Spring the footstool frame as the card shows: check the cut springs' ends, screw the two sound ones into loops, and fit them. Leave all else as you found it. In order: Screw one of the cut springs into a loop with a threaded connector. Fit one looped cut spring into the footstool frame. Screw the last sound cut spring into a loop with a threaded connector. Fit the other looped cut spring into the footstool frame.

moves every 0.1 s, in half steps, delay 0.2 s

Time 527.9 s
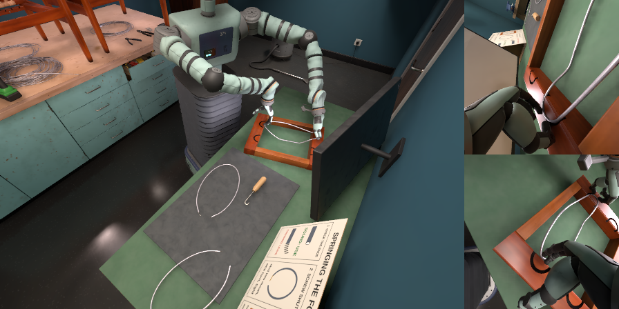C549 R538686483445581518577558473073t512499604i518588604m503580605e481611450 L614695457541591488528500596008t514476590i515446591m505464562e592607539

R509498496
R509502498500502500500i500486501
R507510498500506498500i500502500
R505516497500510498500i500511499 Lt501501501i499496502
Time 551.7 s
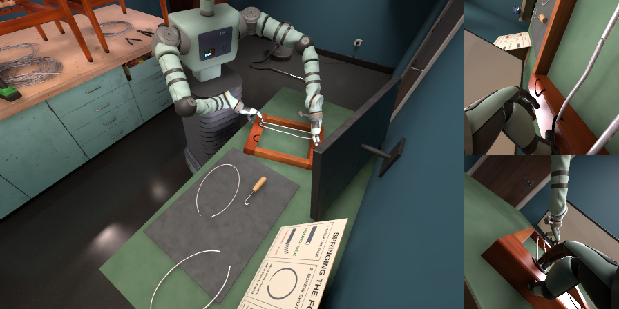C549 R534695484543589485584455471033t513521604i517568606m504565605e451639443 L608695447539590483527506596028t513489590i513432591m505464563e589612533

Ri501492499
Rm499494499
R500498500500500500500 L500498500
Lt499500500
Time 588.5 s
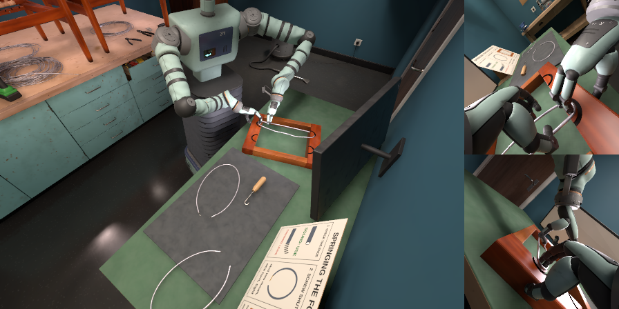C549 R532695484538591488587460473041t513516605i517569606m504569606e451638442 L548689480493600497517505598018t514482590i514439591m505464562e596616559

L490488526481470493500
L490488526483472494500
L490490526483472496500
L490490524483474496500
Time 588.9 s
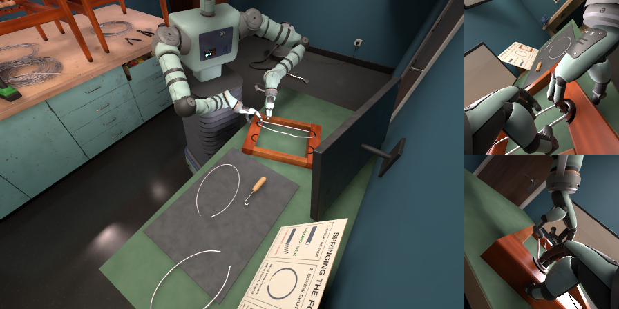C549 R532695484538591487587460473041t513516605i517569606m504569606e451638442 L547687485498599484498516599018t514482590i514439591m505464562e594625568

L492492515489484495500
hold
L496498501498498500500
hold
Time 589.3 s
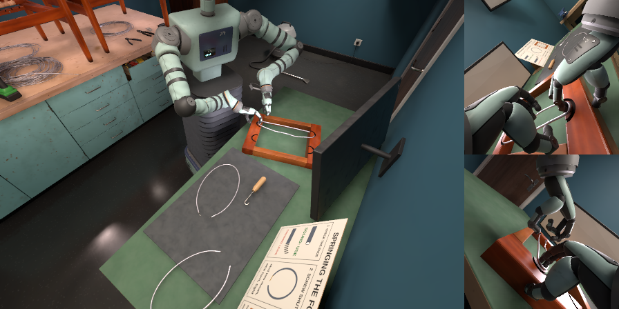C549 R532695484538591487587460473041t513516605i517569605m504569606e451637442 L546685489504597475484526595018t514482590i514439591m505464562e590634576

hold
hold
Lt511494503i500493504m500500505
L498496500t530480501i500476507m499491526
Lt540463491i502456501m498455543
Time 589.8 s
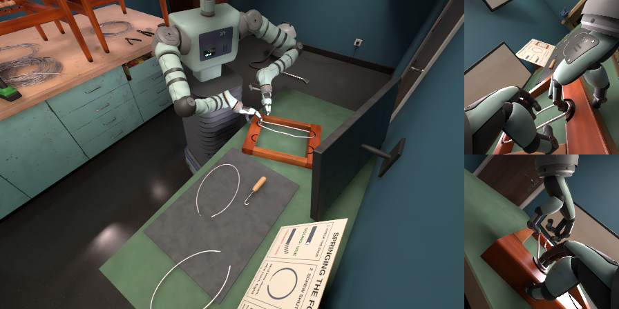C549 R532695484538591487587460473041t513516605i517569606m504569606e451637442 L546685489504597474484526595018t514482591i514439591m505464562e590635576

Lt532451478i507451488m498418525
Lt508448470i507469487m500417497
L496496499500500500500t492456472i507487491
L491492494t491466475i504494495m501487492
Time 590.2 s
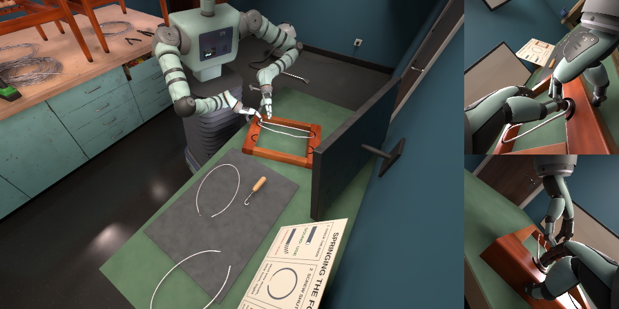C549 R532695484539591487587459472041t514516605i516569605m504569606e450637442 L546686489504597475484526595041t557452588i517390591m503406606e590635576

Lt494480483i499505505m500505504
Lt486490493i493530519m499538517
Lt480503497i492559523m500574500
Lt470513493i496565513m501575473
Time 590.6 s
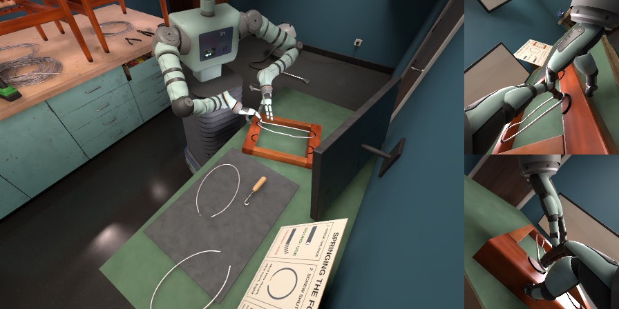C549 R532694482540591490586459470041t514515605i514569605m504568606e449637440 L546687491505597475487526596040t560436579i521386588m504381594e590634578

Lt463520485i500551501m502550461
Lt472514484i501526497
Li500509498m501504489
Lm500501494
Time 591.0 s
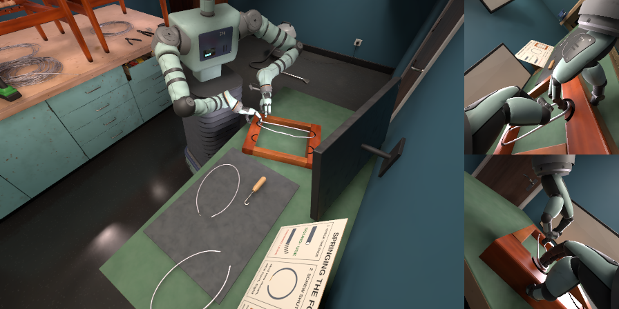C549 R532695484539592489587460472040t511516604i516569605m505569605e450637441 L546685489504597474485526595000t527452574i515454606m505462572e590634576

L495500503t498502498i500503499m500500495
L484516508i500502499
L473530516t499501499e485526503
L480526514t499501499
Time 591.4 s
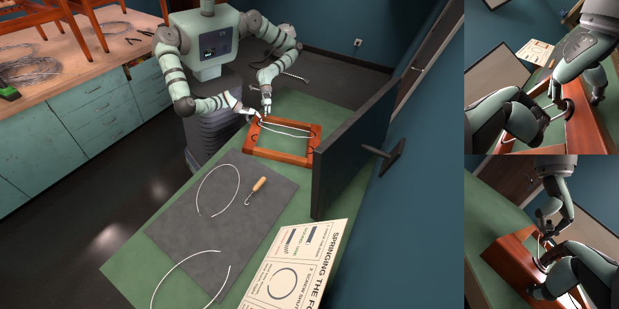C549 R532695484538591487587460473040t511516604i516569605m505569605e450637442 L545686489504597474484526595000t519462569i515459605m505463563e590635576

L490518508i500501500
L495510503i500502500
L498506501i500501500
L500504500i500499500
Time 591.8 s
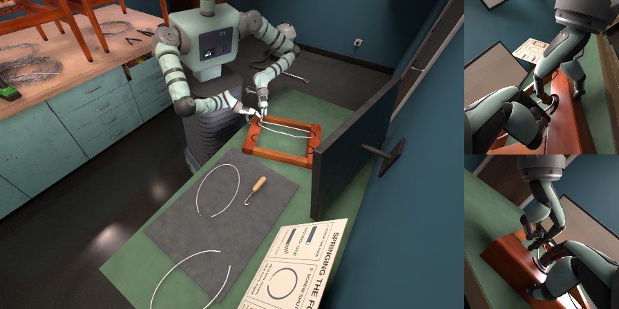C549 R532695484538591487587460473040t511516604i516569605m505569605e450637442 L542692491504597475484526595000t518462567i515460605m505463562e587640577

L500506502
hold
Li500499500
hold
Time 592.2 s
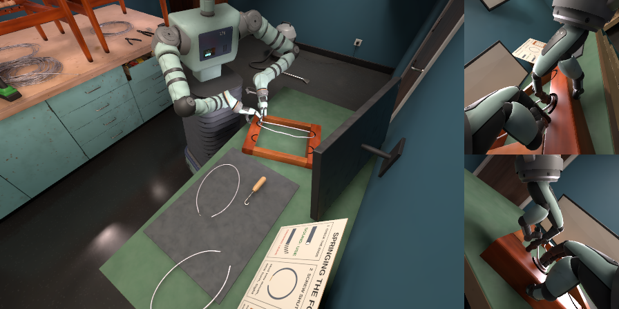C549 R532695484538591487587459473040t511516604i516569605m505569605e450637442 L542693491504596474484526595000t518463567i515461604m505463562e587640578

hold
R498498500500500500500
hold
R498498501
hold
R498498500 Li499499500
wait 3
R497500503501500502500 Li499498500
R497500505501500504500m499495499
R497500505503500505500t501504500i501494500m499496500
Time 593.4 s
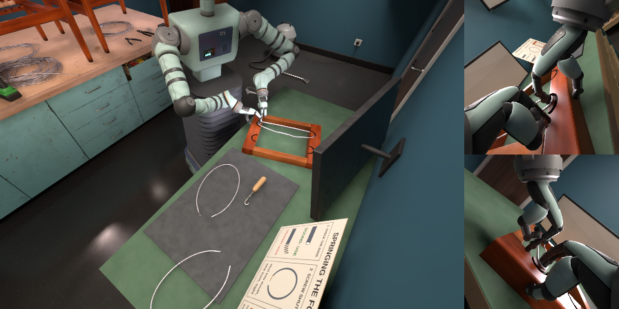C549 R532695484538592487587460473040t512516604i517568605m505568605e450637441 L542693491504596474484526595000t518463567i515461604m505463562e587640578

R495502505503500505500t501498500i501497500m499498500
Rt501494500i501499500m499499500
R495500505501498502500t501493500i501499500
R493500504i502497500m498498500
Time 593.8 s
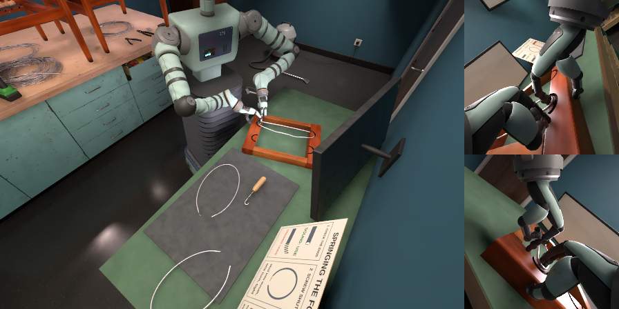C549 R531695484535593488589463472041t512516605i516570606m505570605e451637441 L542693491504596474484526595000t518463567i515461604m505463562e587640578

Rm498496500 Li499498500
R493498502t500499500i502494500m498495500
R491498502m498494500 Li499497500
R489500503i503492499m498492499
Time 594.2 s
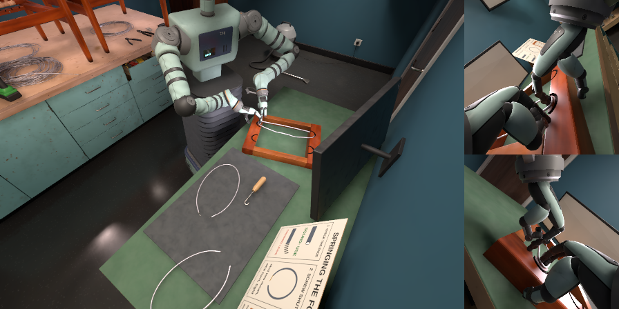C549 R531695485534593489589464472050t513510605i516573606m505573606e451637441 L542693491504596474484526595000t518463567i515461604m505463562e587640578

Ri503491499 Li499497500
Ri503490499m498490498 Li499497500
R491498504i503489499m497489498 Li499497500
Ri503488499m497489498 Li499496500
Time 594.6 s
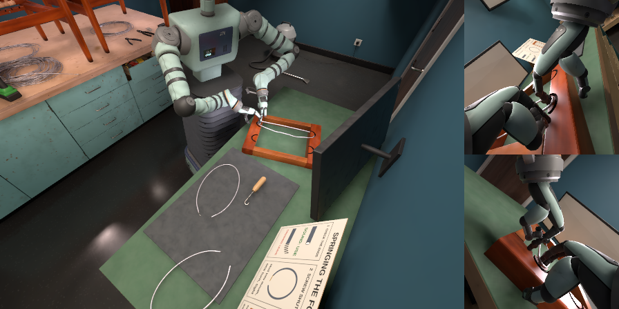C549 R531695485534593489589464473051t513510605i517574605m505573606e450637441 L542693491504596474484526595000t518463567i515461604m505463562e587640578

Ri503488499m497489498 Li499496500
Ri503488499m497489498
Ri503487499m497488498 Li499495501
Ri503487499
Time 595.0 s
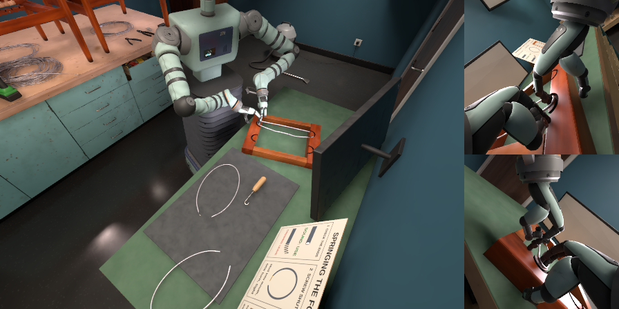C549 R530695485534593489589464472049t513510605i517572605m504572605e450637441 L542693491504596474484526595000t518463567i515461604m505463562e587640578

Ri503486499m497488498 Li499494501
Rm497487498 L500506500i499493501
Ri504486499 L500508500i499493501
R489500503 L500510498i498492501
R486502505i504486499 Li498492501
R485502504m497487498 L500512498
R485502504 Li498491502
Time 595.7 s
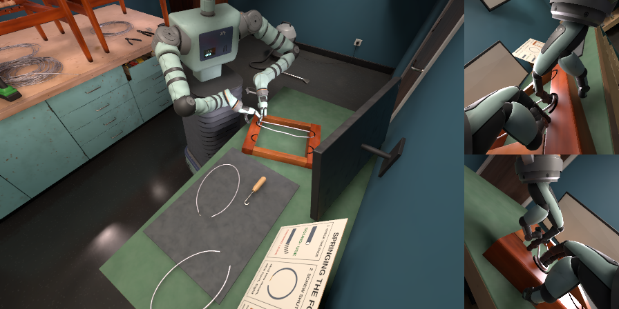C549 R530695485534593488589464473048t513510605i517570605m504570605e450637441 L542693491504596474484526595000t518463567i515461604m505463562e587640578

Ri504484498
R485502504i504483498m496485497 Li498490502
Li498489502
Ri504482498m496484497 Li498489502
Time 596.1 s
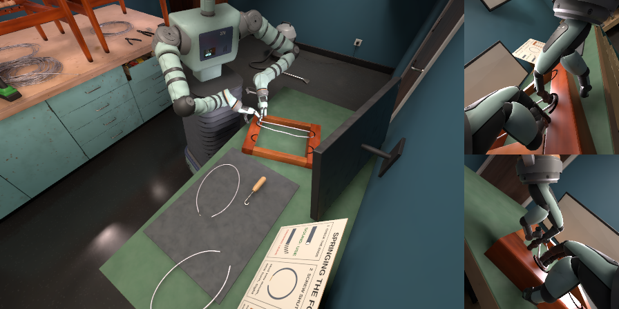C549 R530695485535593488589463473049t513510605i517571606m504571606e450637441 L542693491504596474484527595000t518463567i515461604m505463562e587640578

Ri504481497m496484496 Li498488502
Rm496483496 Li498488502
Ri504480497 Li498487502
Rm497483496 Li498487502
Ri504480497m497482496 Li497486502
Ri504479496m497482495 L500512498
Li497484503
Rm496482495 Li497485502
R486502505i503480496 Li497486502
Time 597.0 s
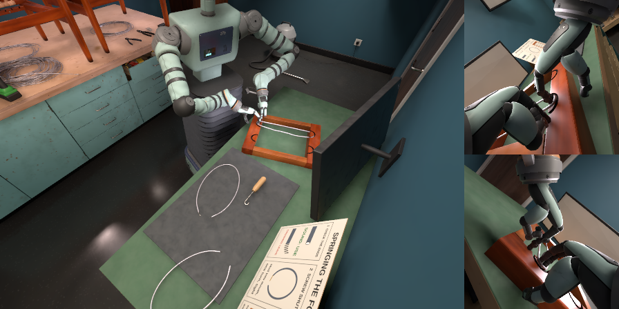C549 R530695485535593488589463473048t513510605i517570605m504570605e449637441 L542693491503596474484527595000t518463567i514460605m505463562e587640578

R485500504 Li497485502
R485500504
R484500506
Ri504482496
R489502503i504488498m497491498 Li501504499
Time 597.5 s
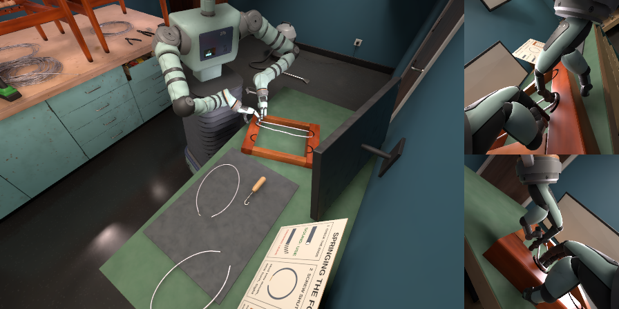C549 R529695485535593488589463473045t513510605i517568605m504567605e449637441 L542693491503596474484527595000t518463567i514455606m505463562e587640578

Rt500503500i504492499m497495499 Li501508498
R493504502t500504500i504495500m497497500 Li501509498
Rt500505500i505497500m497499500 Li501505499
Ri505498500m496500500
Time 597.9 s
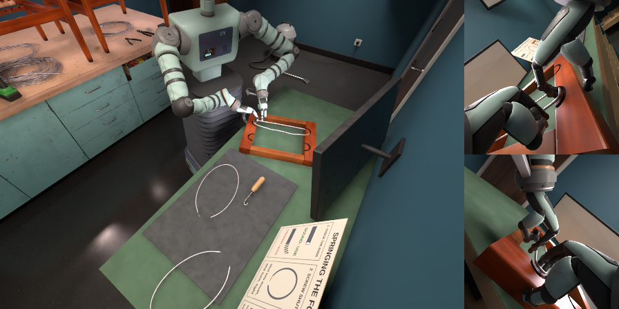C549 R528694485535593489589463473040t513507605i518559604m503559603e448637441 L542695491504597474484526595000t518463567i514455606m505463562e586641577

Rt500505500i506499500m496501500
Rt501505500i506500500m496502500
Rt501505500i506501500m496502500
Ri506501500m495502500
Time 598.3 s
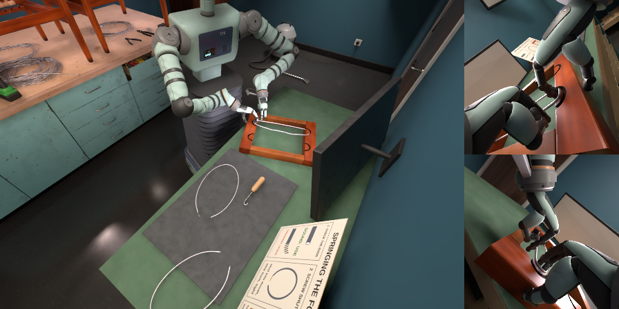C549 R528694486535593489589463473041t512508605i518561605m503562604e448637441 L542695491504597474484526595000t518463567i515460605m505463562e586641578

Ri506501500m495502500
Rt501505499i506501500m495502500
hold
Ri506500501m495501501
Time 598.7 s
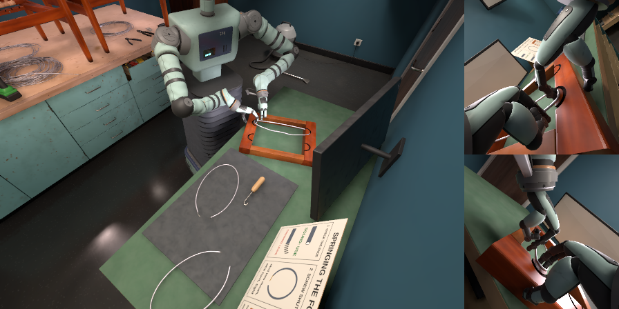C549 R527695486534593489589464473044t513510605i518565605m503566604e448637441 L542694491504597474484526595000t518463567i515460605m505463562e586641578

hold
Rt501504500i506500500
hold
hold
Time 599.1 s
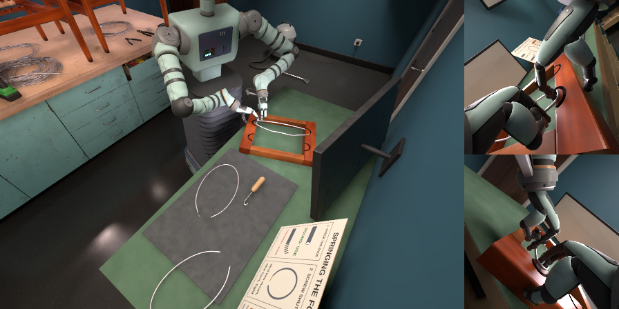C549 R527695486534593489589464473045t513511604i518568606m503569605e448638441 L542694491504597474484526595000t518463567i515460605m505463562e586641577

Rt501503501
hold
hold
Ri506500500
Rt500503500
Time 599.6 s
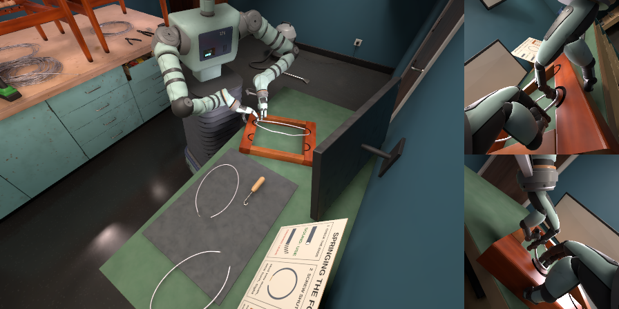C549 R527695486534593489589464473046t513510605i518568605m504569605e448638441 L542694491504597474484526595000t518463567i515460605m505463562e586641577

L500488500500496500500
L500474500500492500500
L507462496500492500500
R502498499 L521454491
R507498498t501503499m495498500 L530456485
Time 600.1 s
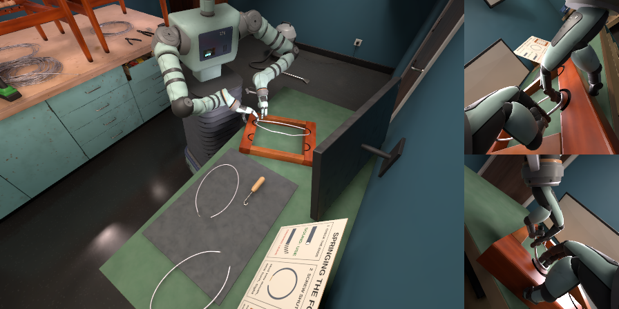C549 R527695486534593489589464473046t513510605i518569605m503569605e448638441 L543691491505597475480526595000t518463567i515460605m505463562e586641578

R511498497 L533466481
R515498496t500504500i502499500m497499500e516492502 L524480487
R517498496t500510500i500495500m499498500e518492502 L510490494
R520498495t501516499i500492499m500496499
